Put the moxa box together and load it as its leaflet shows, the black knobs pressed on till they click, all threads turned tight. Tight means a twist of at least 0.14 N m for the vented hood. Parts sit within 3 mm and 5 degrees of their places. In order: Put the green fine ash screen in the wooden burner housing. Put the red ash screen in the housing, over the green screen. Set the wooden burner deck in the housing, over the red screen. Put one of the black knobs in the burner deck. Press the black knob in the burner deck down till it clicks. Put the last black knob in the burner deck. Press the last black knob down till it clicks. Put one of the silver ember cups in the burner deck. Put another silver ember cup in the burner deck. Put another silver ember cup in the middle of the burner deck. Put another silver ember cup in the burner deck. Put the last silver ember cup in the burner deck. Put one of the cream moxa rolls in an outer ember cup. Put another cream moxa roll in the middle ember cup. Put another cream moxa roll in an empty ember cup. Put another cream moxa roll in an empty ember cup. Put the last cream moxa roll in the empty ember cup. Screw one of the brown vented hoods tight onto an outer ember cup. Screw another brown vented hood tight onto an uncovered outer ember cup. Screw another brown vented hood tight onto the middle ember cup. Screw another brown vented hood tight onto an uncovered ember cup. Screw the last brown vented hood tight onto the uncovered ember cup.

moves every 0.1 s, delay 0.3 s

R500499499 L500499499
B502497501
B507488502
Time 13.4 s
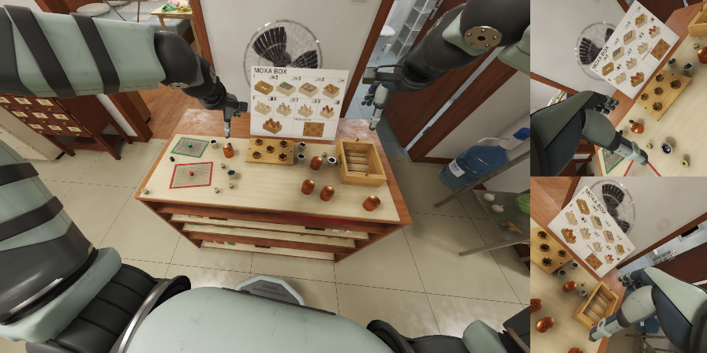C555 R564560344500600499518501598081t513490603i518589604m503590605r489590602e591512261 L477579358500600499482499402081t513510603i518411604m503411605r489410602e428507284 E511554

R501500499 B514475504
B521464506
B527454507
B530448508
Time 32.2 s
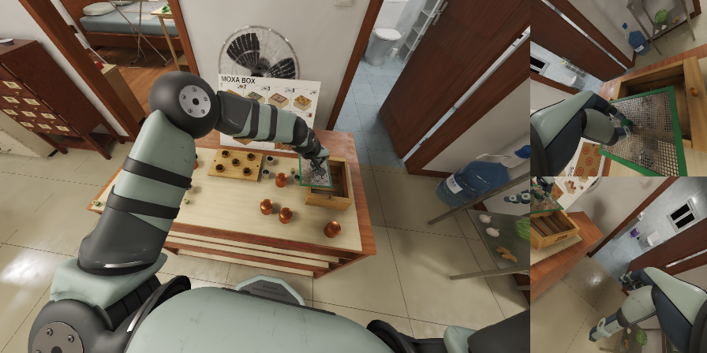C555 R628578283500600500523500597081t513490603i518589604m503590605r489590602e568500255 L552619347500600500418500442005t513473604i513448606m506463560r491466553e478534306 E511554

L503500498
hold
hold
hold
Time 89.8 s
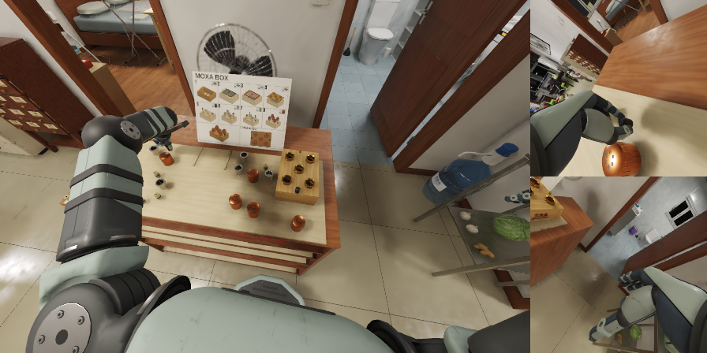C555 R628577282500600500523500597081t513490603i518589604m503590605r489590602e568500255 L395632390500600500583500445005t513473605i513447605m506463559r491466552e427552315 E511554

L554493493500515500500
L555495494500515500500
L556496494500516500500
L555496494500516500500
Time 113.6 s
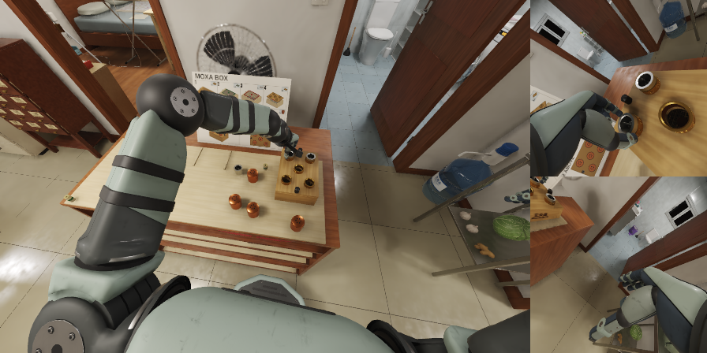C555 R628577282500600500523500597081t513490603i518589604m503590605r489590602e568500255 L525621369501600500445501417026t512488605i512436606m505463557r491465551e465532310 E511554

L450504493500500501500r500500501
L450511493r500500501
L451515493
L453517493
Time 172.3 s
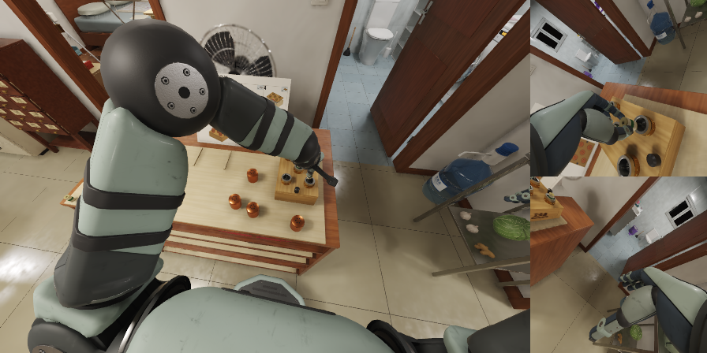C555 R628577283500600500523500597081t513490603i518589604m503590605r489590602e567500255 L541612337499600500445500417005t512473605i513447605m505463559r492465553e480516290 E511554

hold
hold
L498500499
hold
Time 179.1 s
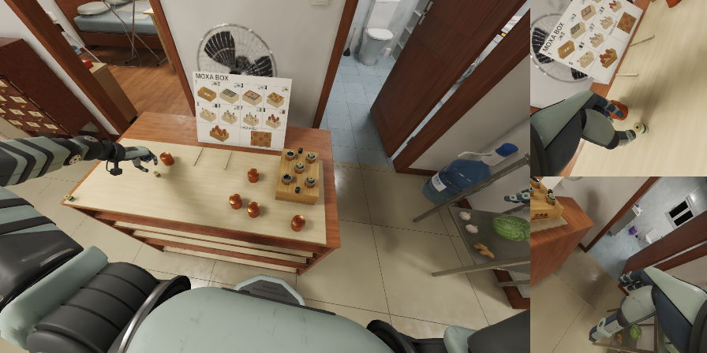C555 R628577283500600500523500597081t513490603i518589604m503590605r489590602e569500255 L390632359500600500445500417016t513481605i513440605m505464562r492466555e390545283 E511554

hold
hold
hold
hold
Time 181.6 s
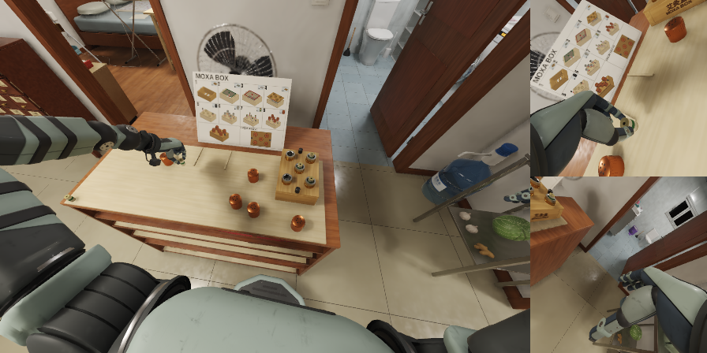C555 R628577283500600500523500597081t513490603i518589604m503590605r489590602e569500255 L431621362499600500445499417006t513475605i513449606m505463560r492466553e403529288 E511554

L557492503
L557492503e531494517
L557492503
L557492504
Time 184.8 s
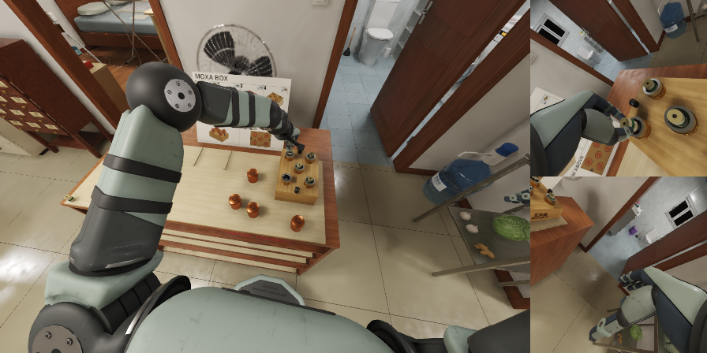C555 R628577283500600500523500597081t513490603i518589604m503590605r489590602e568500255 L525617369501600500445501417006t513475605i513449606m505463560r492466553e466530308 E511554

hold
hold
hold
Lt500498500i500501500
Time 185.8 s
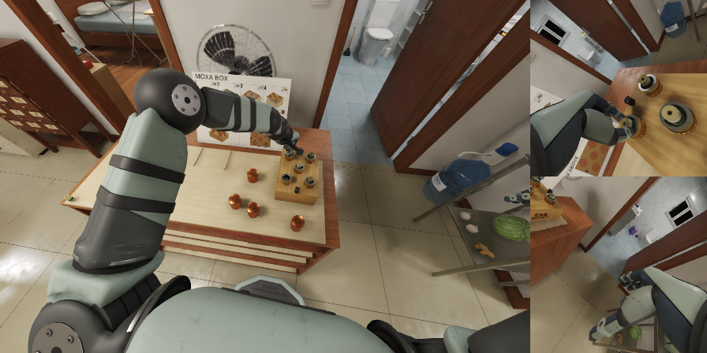C555 R628577283500600500523500597081t513490603i518589604m503590605r489590602e568500255 L526620369501600501445501417008t513476605i513448606m505463560r492466553e467532309 E511554

L498497499t500505500i499493500m500500501r500500501
L495487499t500503500m500500502r500500502
L489479497500498500500i500497499
L471483494499494501500m500500502e479485495
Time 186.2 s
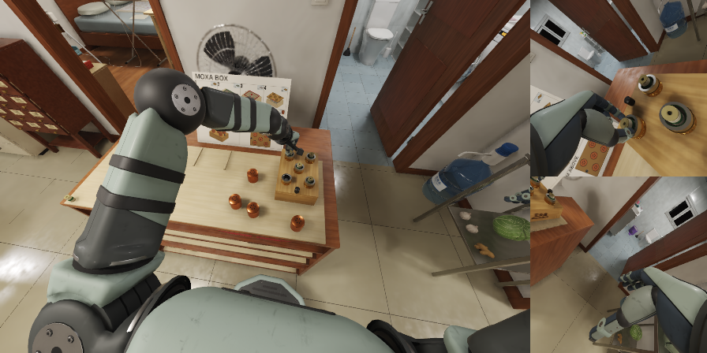C555 R628577283500600500523500597081t513490603i518589604m503590605r489590602e568500255 L526620369501600501445501417012t512479605i513445606m505463560r492466553e467532309 E511554

L453493491499491501500e469485496
L443500489500490501500
L441503489500489500500
L441505489500489500500
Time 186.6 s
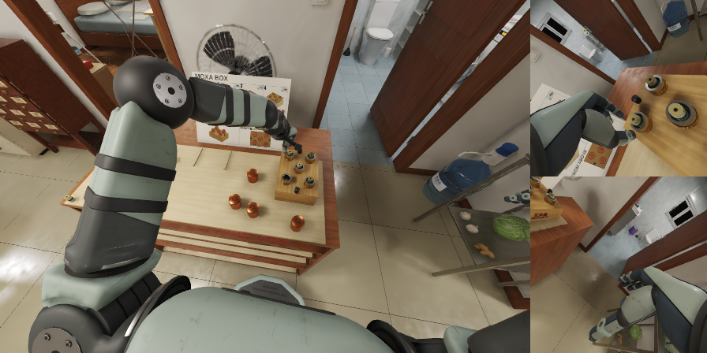C555 R628577283500600500523500597081t513490603i518589604m503590605r489590602e568500255 L517614368500600500450500414016t512481605i513440605m505463562r492466555e458525306 E511554

L442505489500489500500
L443504488499489500500
L442504488499489500500
L442504489500489500500
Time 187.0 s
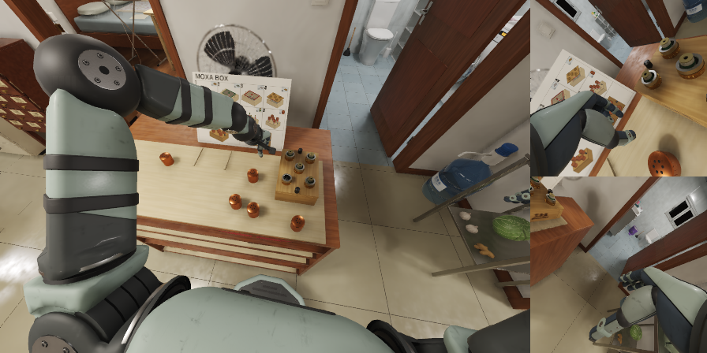C555 R628577283500600500523500597081t513490603i518589604m503590605r489590602e568500255 L494616364500600501463500407016t512481605i513440605m505463562r492466555e444520303 E511554

L442504489500489500500
L443504488500489500500
L443504488500489501500e463504484
L443504489500490501500
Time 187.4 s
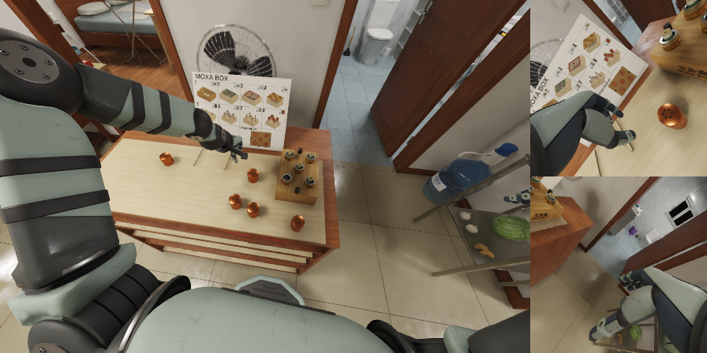C555 R628577283500600500523500597081t513490603i518589604m503590605r489590602e568500255 L470617359500600500479500402016t512481605i513440605m505463562r492466555e428519298 E511554

L443505489500490500500
L442504489500489500500
L443504488500489500500
L443504488500489501500
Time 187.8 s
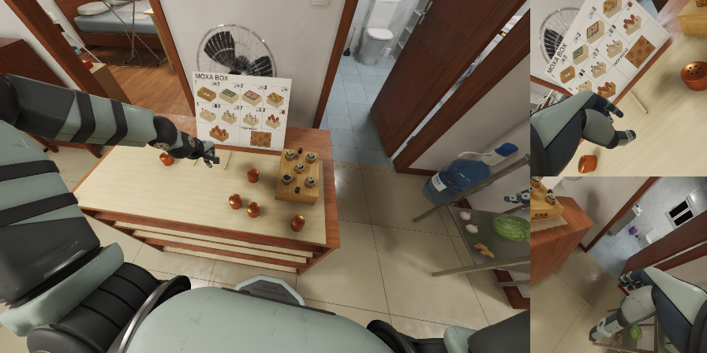C555 R628577283500600500523500597081t513490603i518589604m503590605r489590602e568500255 L447619355500600500494500400016t512481605i513440605m505463562r492466555e412520290 E511554

L443504488499489501500
L443504489499489500500
L444504489500489500500e490501484
L443505488500489500500e503492493
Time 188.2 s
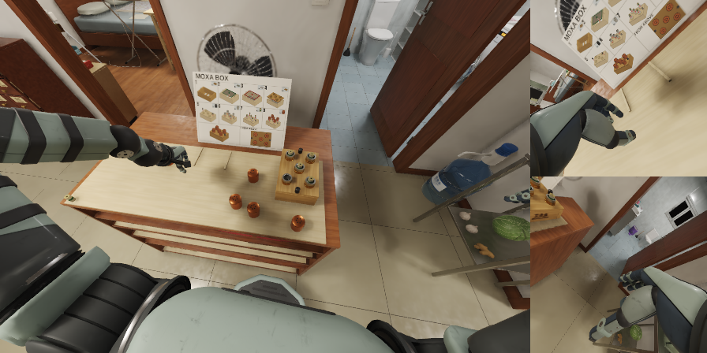C555 R628577283500600500523500597081t513490603i518589604m503590605r489590602e569500255 L423621350500600500510500400016t512481605i513440605m505463562r492466555e401523279 E511554

L443503489500489501500e511488501
L444503489500489501500e511492507
L444503488500489501500e510496511
L444504488500489500500e509501515
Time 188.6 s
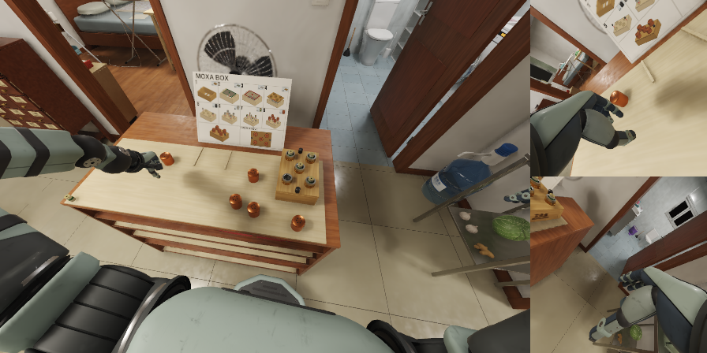C555 R628577283500600500523500597081t513490603i518589604m503590605r489590602e569500255 L399623346501600499525499403016t512481605i513440605m505463562r492466555e400522275 E511554

L443504488501489500500e507506518
L443504488501489500500e502511518
L443503489500489500500e493516510
L444504489500489500500
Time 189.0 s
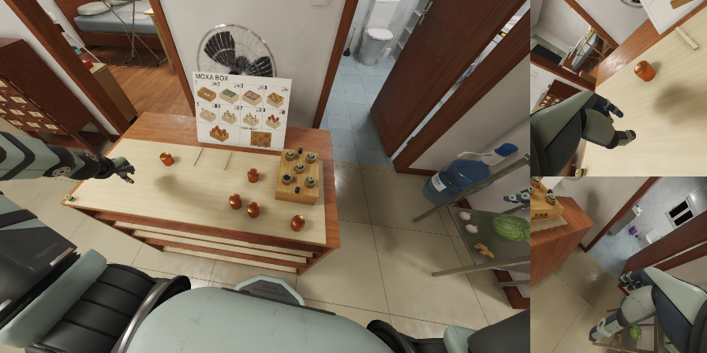C555 R628577283500600500523500597081t513490603i518589604m503590605r489590602e569500255 L375625342500600499540499409016t512481605i513440605m505463562r492466555e403522281 E511554

L444504488500489500500
L444503488501489501500
L444503488500489501500
L445504489500489501500
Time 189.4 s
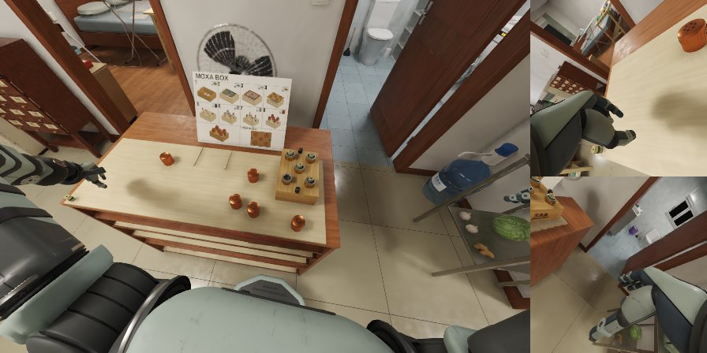C555 R628577283500600500523500597081t513490603i518589604m503590605r489590602e569500255 L352627337501600500554499416016t512481605i513440605m505463562r492466555e398529282 E511554

L447504489500489500500
L457502491500492500500
L469500493501494501500
L484499496
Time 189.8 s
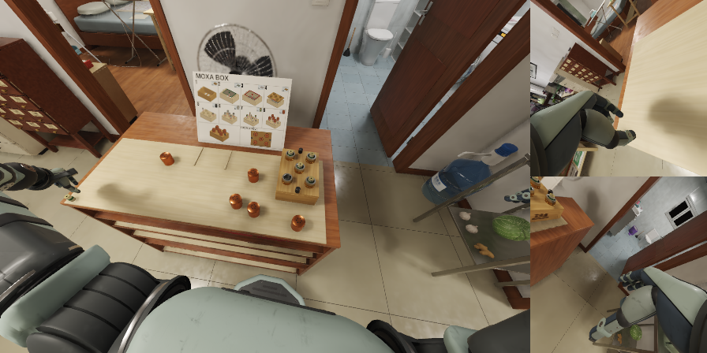C555 R628577283500600500523500597081t513490603i518589604m503590605r489590602e569500255 L328629333500600499567499426016t512481605i513440605m505463562r492466555e390541280 E511554

hold
hold
hold
hold
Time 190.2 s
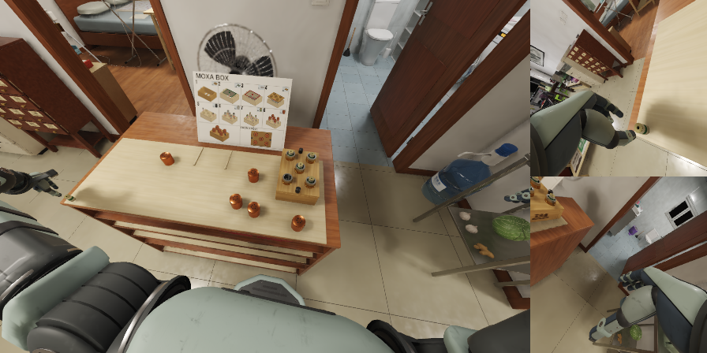C555 R628577283500600500523500597081t513490603i518589604m503590605r489590602e569500255 L317629331500600500572500431016t512481605i513440605m505463562r492466555e387548279 E511554

hold
L502499498
hold
hold
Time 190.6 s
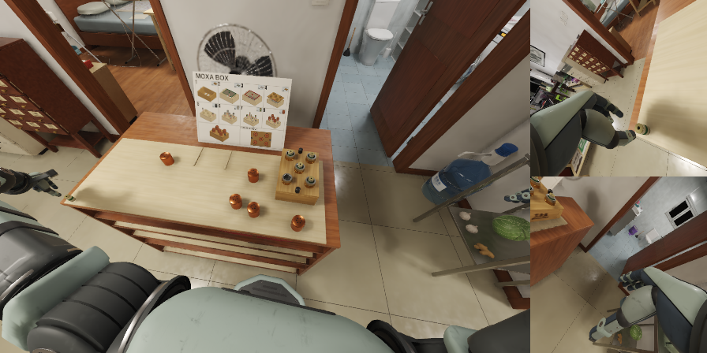C555 R628577283500600500523500597081t513490603i518589604m503590605r489590602e569500255 L317629331500600500572500431016t512481605i513440605m505463562r492466555e387548279 E511554

hold
hold
L501509498
L502519497
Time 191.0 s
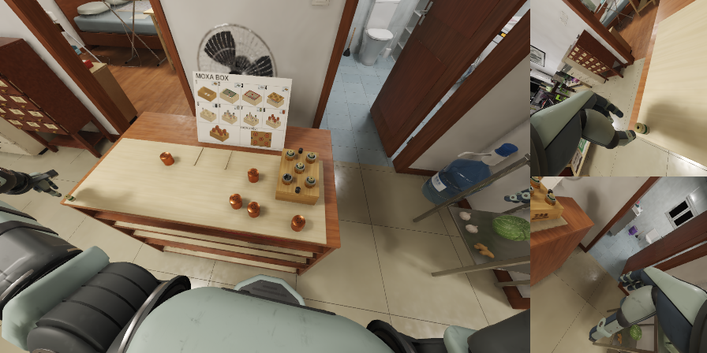C555 R628577283500600500523500597081t513490603i518589604m503590605r489590602e569500255 L317629331500600500572500431016t512481605i513440605m505463562r492466555e387547279 E511554

L501524497
L501519499
L501511499
hold
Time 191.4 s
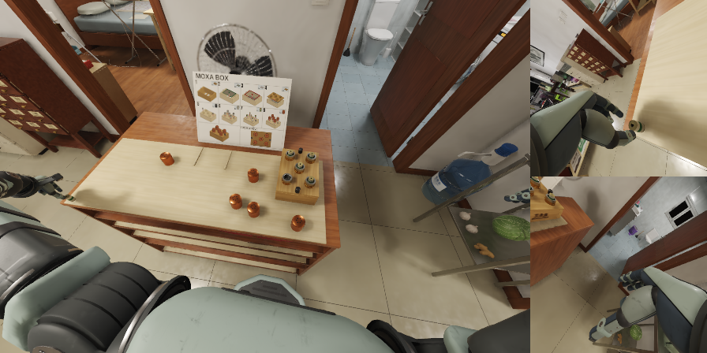C555 R628577283500600500523500597081t513490603i518589604m503590605r489590602e569500255 L317637330500600500572500431016t512481605i513440605m505463562r492466555e386551279 E511554

hold
hold
hold
hold
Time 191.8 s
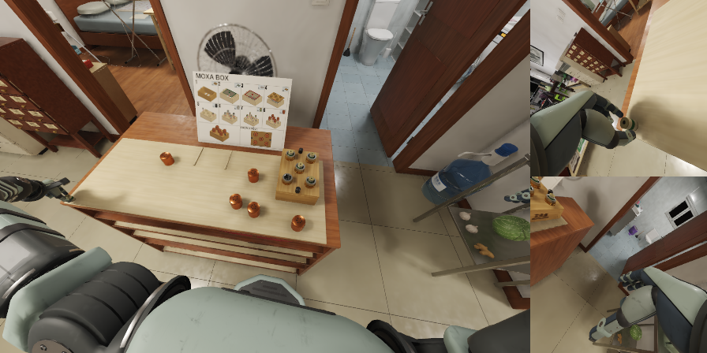C555 R628577283500600500523500597081t513490603i518589604m503590605r489590602e569500255 L317639330500600500572500431016t512481605i513440605m505463562r492466555e385554279 E511554

Lt500495499i500502500
Lt500493499i500504500
Lt500494500
Li500504500
Lt500497500i500504500
Lt500496500i500504500
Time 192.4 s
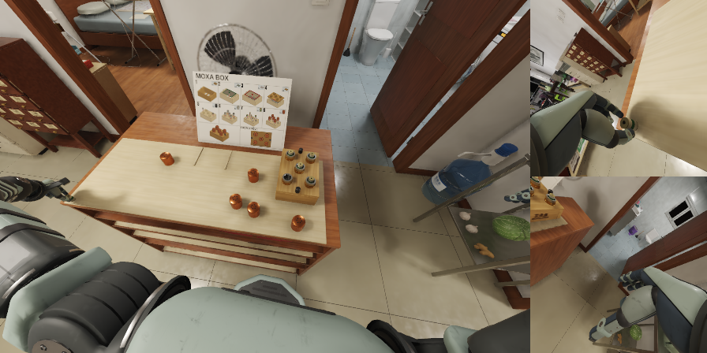C555 R628577283500600500523500597081t513490603i518589604m503590605r489590602e569500255 L318639330500600500572500431010t512476604i513443605m505463562r492466555e385554279 E511554

Lt500495500i500504500
Lt500498499i500502499
L502492499m500500498r500500499
L504481500r500500498
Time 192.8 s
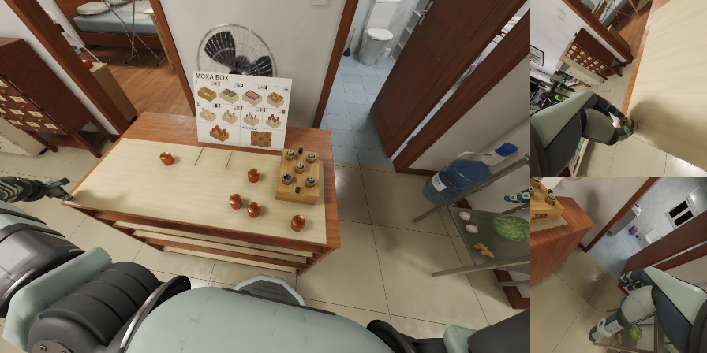C555 R628577283500600500523500597081t513490603i518589604m503590605r489590602e569500255 L318639330500600500572500431006t512473605i513446605m505463562r492466555e385554279 E511554

L514470501500502500500t500497499i500503500m500500498
L529464501499505500500m500500498
L543467500499507500500
L552480500500509500500
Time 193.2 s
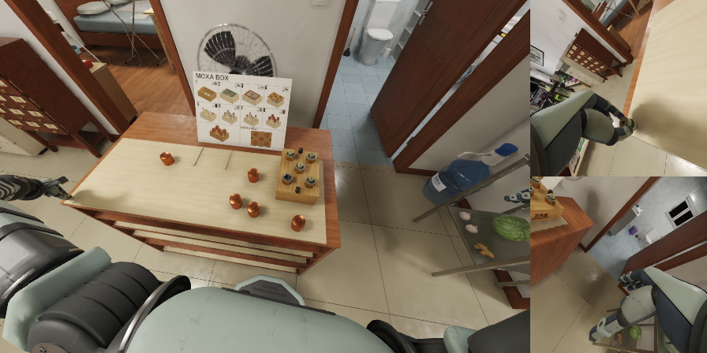C555 R628577283500600500523500597081t513490603i518589604m503590605r489590602e569500255 L319634331500600500572500431006t512473604i513446605m505463561r492466554e387547279 E511554

L556491501500510500500
L556495502500510499500e526472509
L556495502500509499500
L557495502500509499500
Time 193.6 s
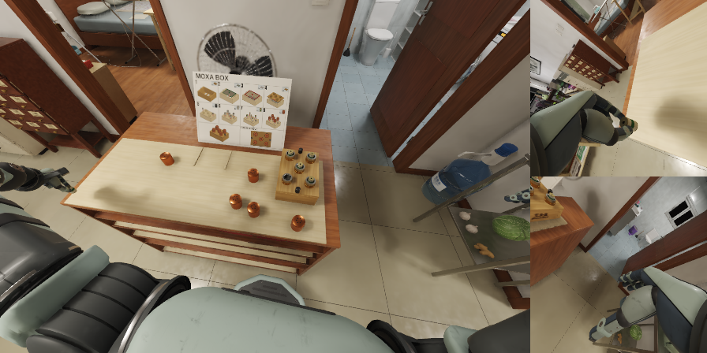C555 R628577283500600500523500597081t513490603i518589604m503590605r489590602e569500255 L337624332499600500564500423005t512473604i513447606m505463559r492466553e396529280 E511554

L558495502500510500500
L557495501500510500500e529482508
L557495502500510500500e533484512
L557495502499510500500e532485510
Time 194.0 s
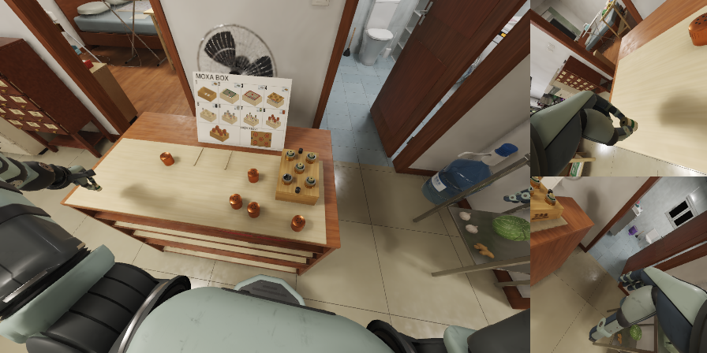C555 R628577283500600500523500597081t513490603i518589604m503590605r489590602e569500255 L360622333500600500553500415005t512473604i513447606m505463559r492466553e408519283 E511554

L557495502500510499500e529486505
L557495502500510499500e528487502
L556495502500510499500
L556495502500510500500
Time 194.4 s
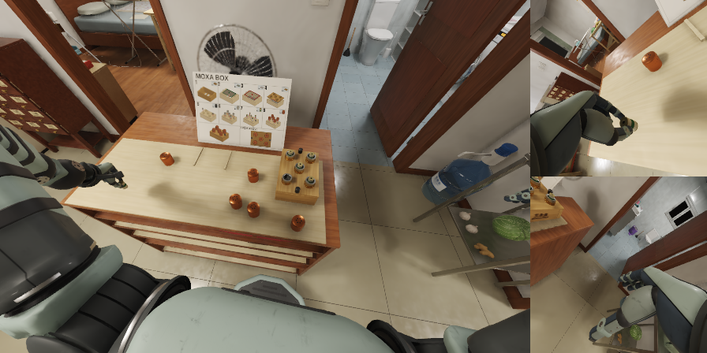C555 R628577283500600500523500597081t513490603i518589604m503590605r489590602e569500255 L384621334499600499540500408005t512473604i513447606m505463559r492466553e421513287 E511554

L557495501500510500500
L557495502500510500500
L557495502500509499500
L556495502500509499500
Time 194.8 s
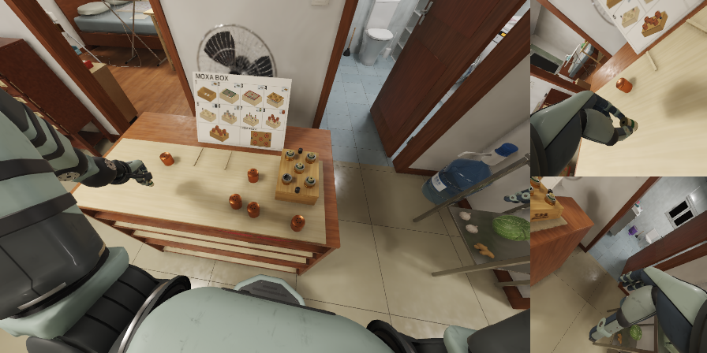C555 R628577283500600500523500597081t513490603i518589604m503590605r489590602e569500255 L407619335499600500527500404005t512473604i513447606m505463559r492466553e433508287 E511554

L556495502500510500500
L556495502500510500500
L556495502500510500500
L557495502500510499500
